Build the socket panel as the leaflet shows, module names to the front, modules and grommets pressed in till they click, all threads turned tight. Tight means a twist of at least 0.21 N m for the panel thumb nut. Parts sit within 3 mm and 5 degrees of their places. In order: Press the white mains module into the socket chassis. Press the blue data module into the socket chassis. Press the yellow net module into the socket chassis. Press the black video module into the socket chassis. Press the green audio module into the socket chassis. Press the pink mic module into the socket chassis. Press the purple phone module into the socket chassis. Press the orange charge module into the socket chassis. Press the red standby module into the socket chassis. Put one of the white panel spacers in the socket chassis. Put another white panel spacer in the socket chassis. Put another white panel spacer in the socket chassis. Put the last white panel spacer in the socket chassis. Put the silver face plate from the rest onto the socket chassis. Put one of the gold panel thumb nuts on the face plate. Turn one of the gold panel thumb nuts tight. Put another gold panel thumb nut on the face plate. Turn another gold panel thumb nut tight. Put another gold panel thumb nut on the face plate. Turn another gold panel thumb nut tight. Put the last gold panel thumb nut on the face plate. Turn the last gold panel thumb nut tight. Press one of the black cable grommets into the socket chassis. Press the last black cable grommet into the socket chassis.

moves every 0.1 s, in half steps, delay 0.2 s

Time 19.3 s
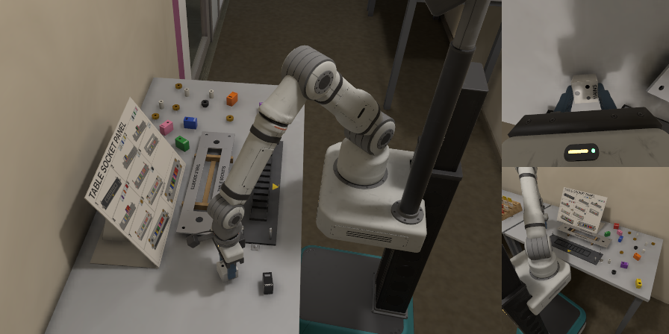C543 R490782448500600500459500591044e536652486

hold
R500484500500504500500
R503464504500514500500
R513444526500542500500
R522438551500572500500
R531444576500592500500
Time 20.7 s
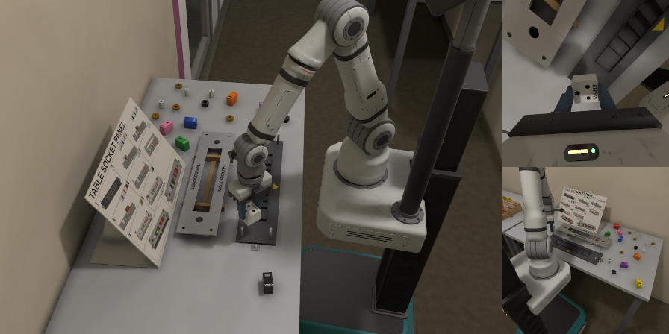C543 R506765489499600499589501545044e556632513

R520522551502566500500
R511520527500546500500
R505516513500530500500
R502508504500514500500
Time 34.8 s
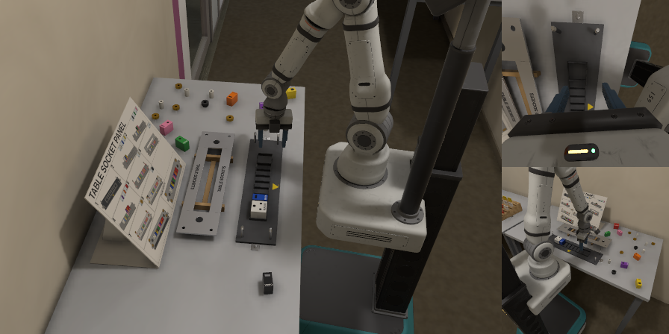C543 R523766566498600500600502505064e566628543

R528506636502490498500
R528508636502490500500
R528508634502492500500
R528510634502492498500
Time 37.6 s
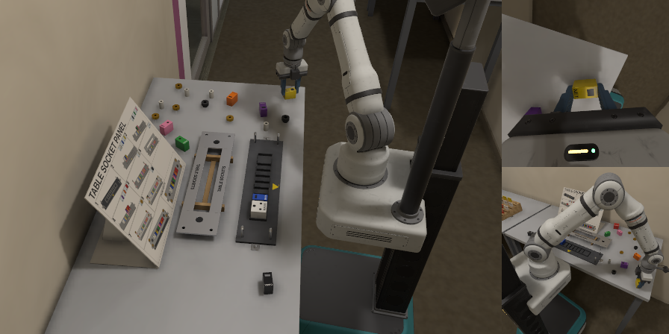C543 R543782658499600501596501528044e565656598

R500502500500500500490
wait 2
R500488498500496500500
R497474492500490500500
R484464466500464500500
R472466432500438500500
R459470402500426500500
R454476384500426500500
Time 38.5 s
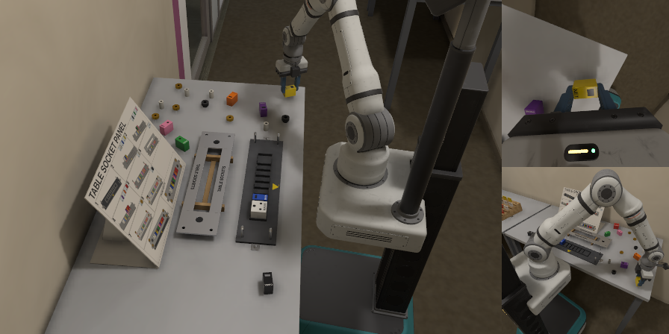C543 R541776653499600501590500544044e564650591

R453480375498428500500
R455484372498430500500
R457486370498432500500
R460488368500434500500
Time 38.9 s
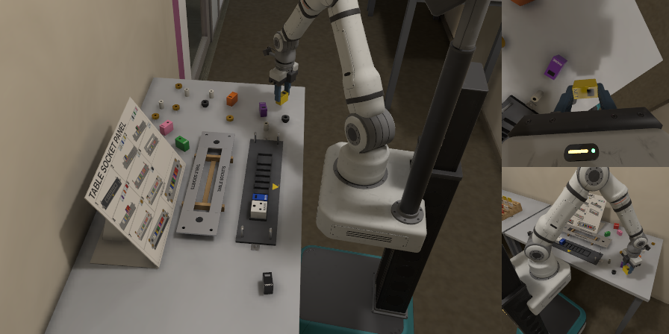C543 R531771629500600501556500583044e561640576

R464490369500436500500
R466492367498436500500
R468494367498436500500
R470494367498436500500
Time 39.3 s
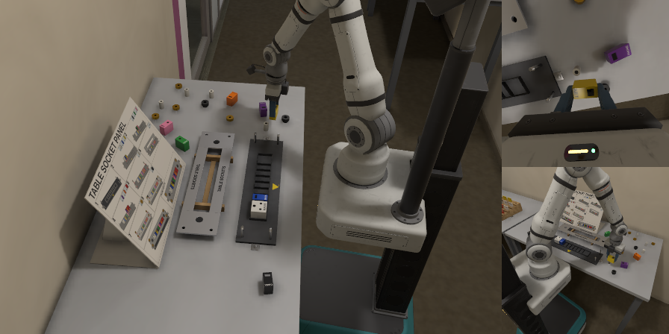C543 R523768602500600501512499599044e560634560

R474496366498436502500
R476496364498436502500
R478498364498436500500
R480498365498436500500
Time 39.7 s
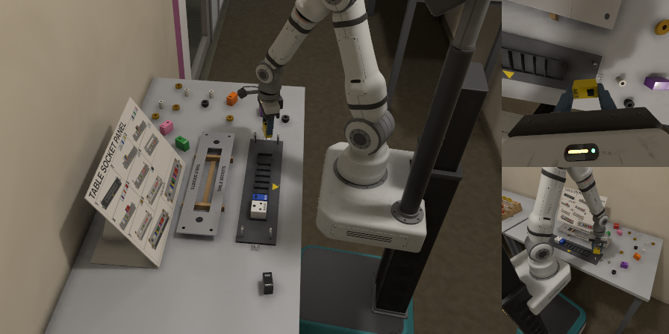C543 R518767575499600501467499594044e560630546

R482500363498434500500
R486502363498432502500
R490506364498428500500
R492508370498428500500
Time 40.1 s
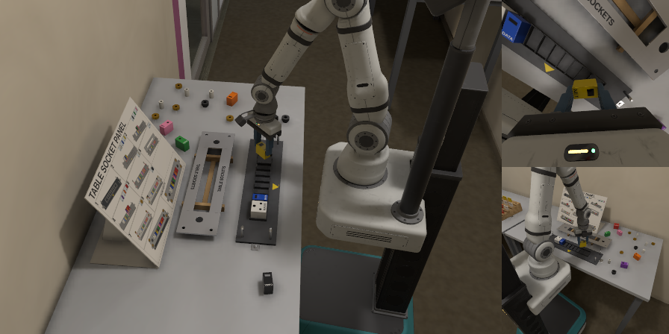C543 R514766547500600501428499569044e561629534

R493512390498432500500
R496514417498440500500
R498514449498456500500
R497512475498474500500
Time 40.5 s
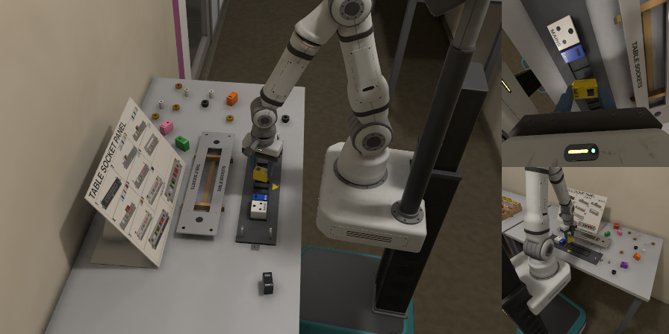C543 R513768522499600501404499526044e559629526

R499508492498488500500
hold
hold
hold
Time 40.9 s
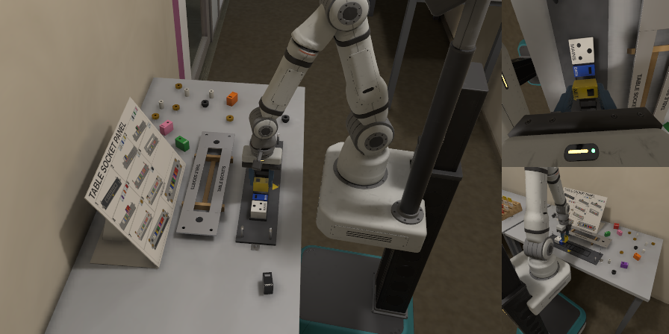C543 R513769517499600500400499509044e557630525

R498516500
R500528500
R500536500
R500536500
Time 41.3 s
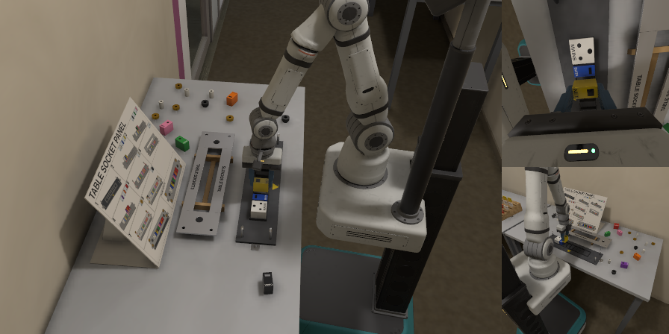C543 R513771517499600500400499509044e554631524

R500532500
R500528500
R500524500
R500522500
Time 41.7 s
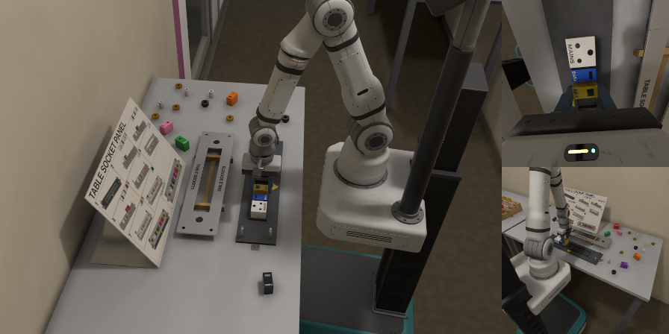C543 R512778517500600500400500509044e547634523

R500524500
R500526500
R500522500
hold
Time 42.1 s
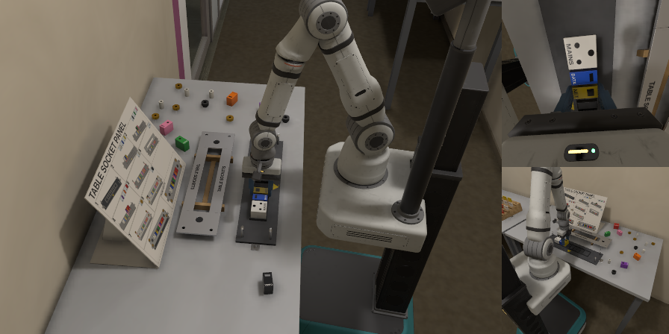C543 R513780517499600500400499509044e545635523

R500512500
R500504500
R500502500
R500500500
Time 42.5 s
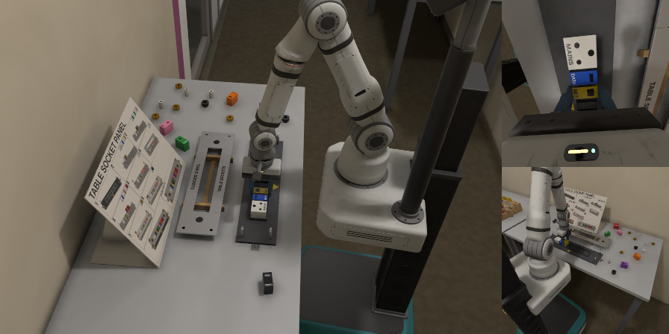C543 R513780517499600500400499509044e545635523

hold
hold
R500500500500500500513
hold
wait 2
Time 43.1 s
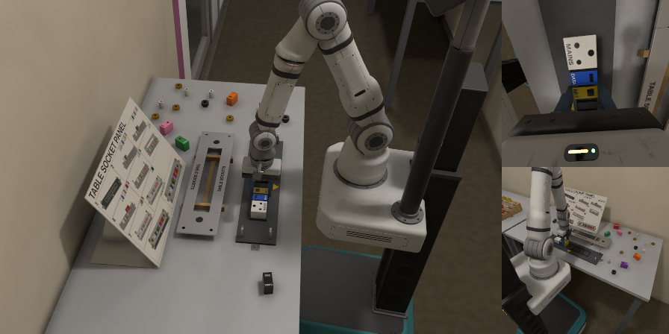C543 R512780517499600500400499509052e545635523

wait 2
R500494500
R500476500
R500460496500504500500
R501448490500512500500
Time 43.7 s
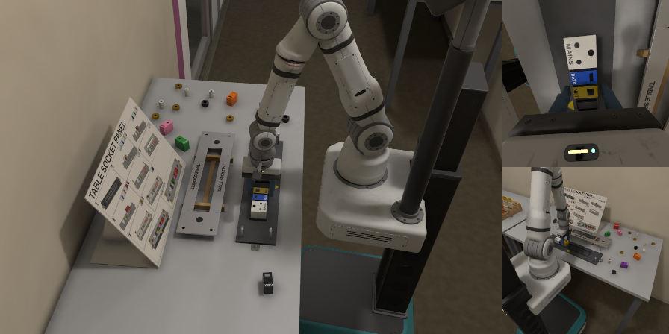C543 R512779517499600500400499509057e548634523

R501452462500528500507
R503462424500546500500
R505478390500558500500
R506490372500562500500
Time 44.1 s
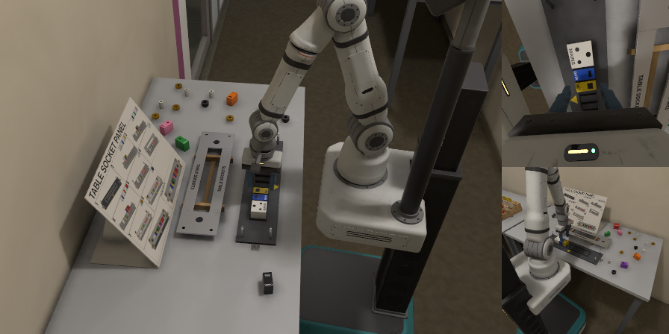C543 R513768512499600500403499523061e559629522

R506498364498562500500
R507504360498560500500
R507508360498558500500
R507512362498558500500
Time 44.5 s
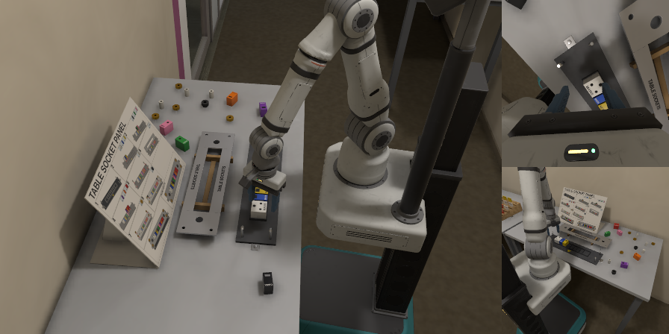C543 R514766486499600500421499562064e559631510

R506516364498560500500
R506522366498560500500
R507526378498558500500
R504528398498552500500
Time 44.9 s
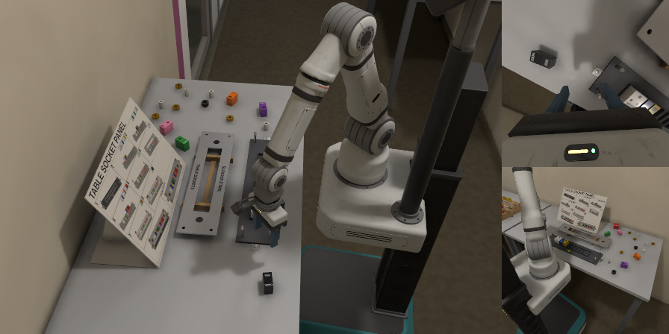C543 R516768458499600500453499588064e556636495

R503526428498542500500
R501524458498532500500
R500518480498520500500
hold
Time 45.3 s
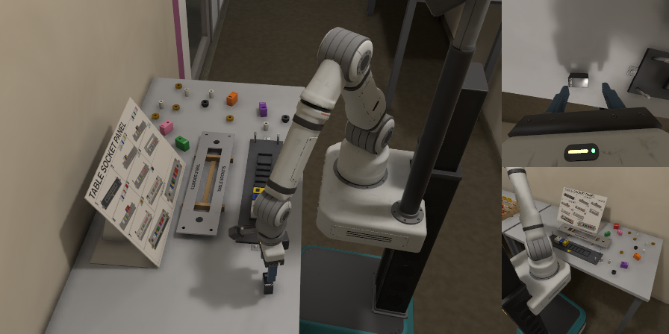C543 R517772439499600500486500599064e553642485

hold
hold
R500516502
R500530500
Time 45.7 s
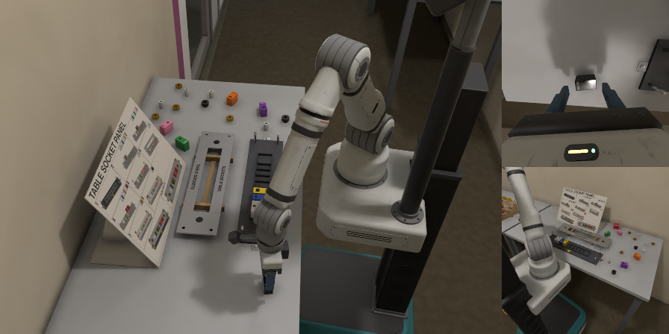C543 R517774438499600499492501600064e553643484

R500538500
R500534500500500500460
R500526502500500500460
R500516500500500500460
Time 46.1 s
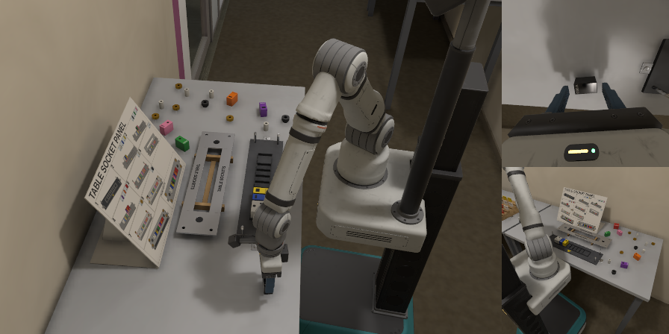C543 R517779438499600499491501600064e550646481

R500508500500500500460
R500504500500500500460
R500502500500500500490
R500502500500500500490
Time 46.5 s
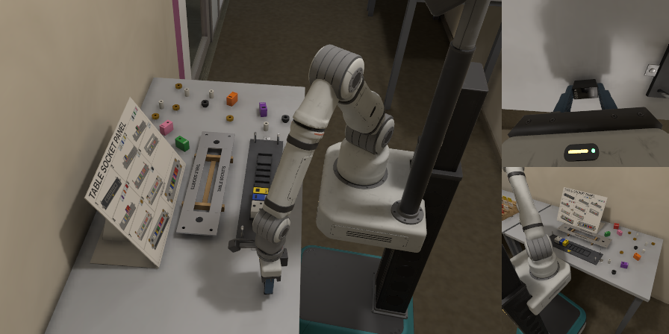C543 R517782438499600499491501600044e550647480

R500502500500500500490
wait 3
R500486502500498500500
R499468508500492500500
R498448534500476500500
R498442566500458500500
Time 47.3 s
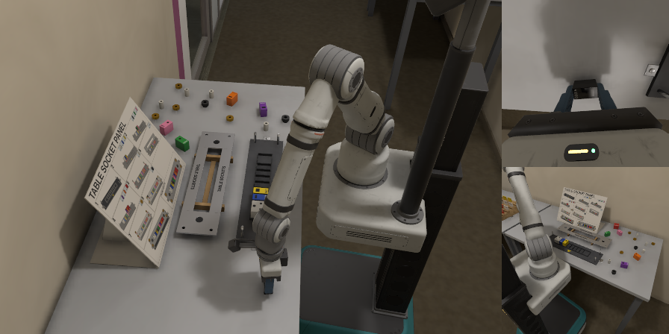C543 R517780438500600499490501600044e551645482

R496448600500448500500
R495460622500444500500
R496474632502444500500
R496482634502446500500
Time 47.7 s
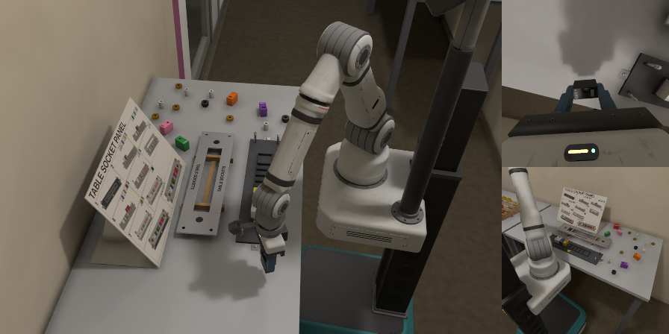C543 R516769453499600499462501592044e556636497

R496490634502448500500
R494494636502448500500
R495498638502446500500
R496502636502446500500
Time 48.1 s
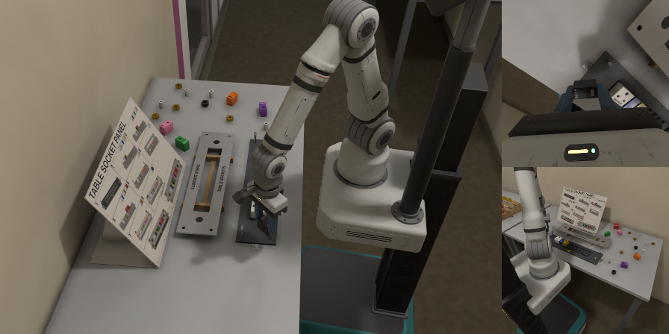C543 R515765481499600499430501571044e560630512

R496508634502446500500
R494512628502446500500
R495518608502448500500
R496520584502456502500
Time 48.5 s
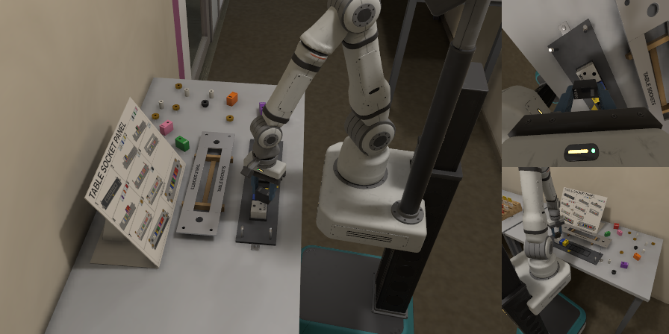C543 R514765508500600499408500540044e562628523

R497520554502466500500
R499518528502478500500
R499512510502488500500
hold
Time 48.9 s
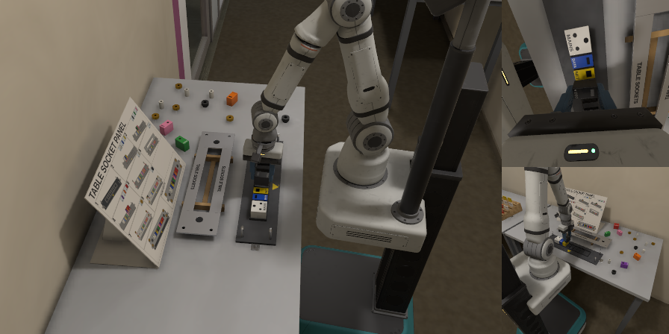C543 R513769524499600499401499512044e558629527

hold
hold
R500516500
R500530500
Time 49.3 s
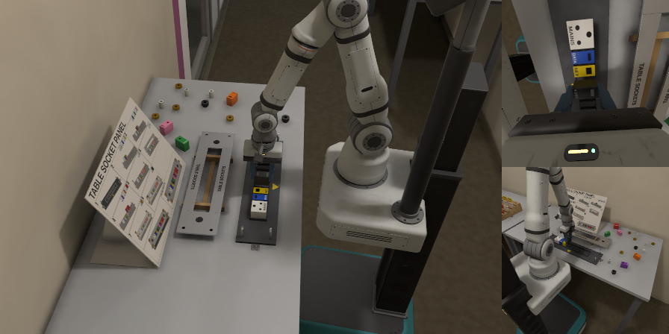C543 R513769524499600500400499509044e558630527

R500538500
R498536500
R500532500
R500528500
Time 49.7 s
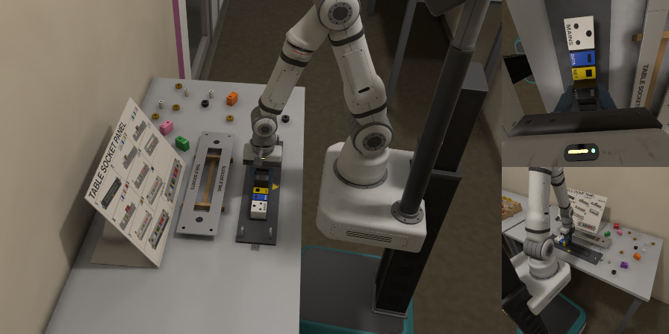C543 R513775524499600500400499509044e550632527

R500524500
R500522500
R500528502
R500532502
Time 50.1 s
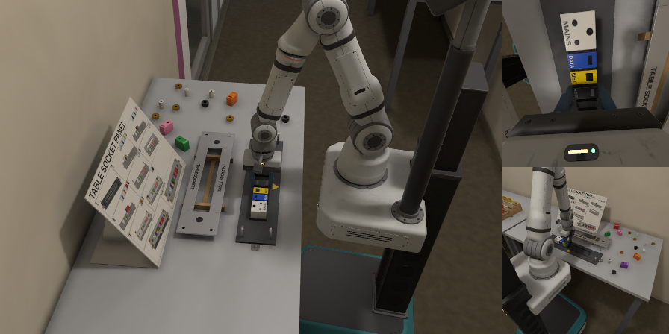C543 R513779524499600500400499509044e546634527

hold
hold
R500512500
R500504500
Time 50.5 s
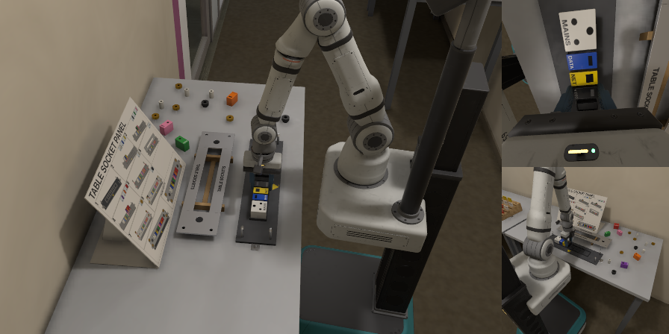C543 R513780524499600500400499509044e545635527

R500502500
hold
hold
R500502500500500500513
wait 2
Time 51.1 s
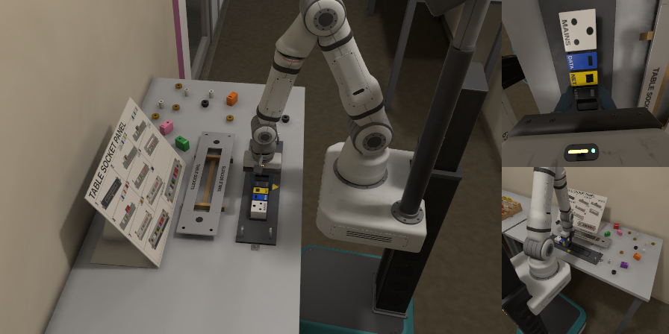C543 R513780524499600500400499509044e545635527

hold
hold
hold
R500494500
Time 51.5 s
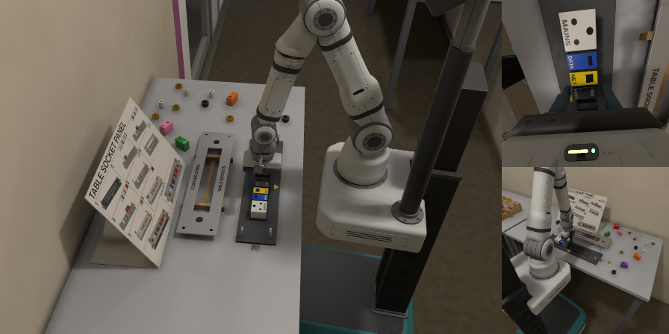C543 R513780524499600500400499509057e545635527

R500478500
R498462502500502500500
R493450505500504500500
R476450519500510500500
R449462542500516500500
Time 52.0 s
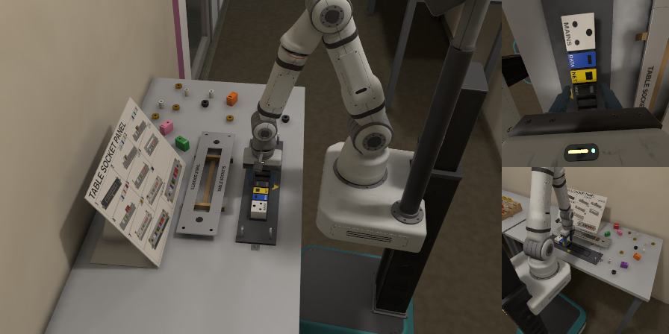C543 R513774524499600500400499510057e553631527

R424476561500522500507
R408488575500524500500
R402494581500524500500
R399500582500522500500
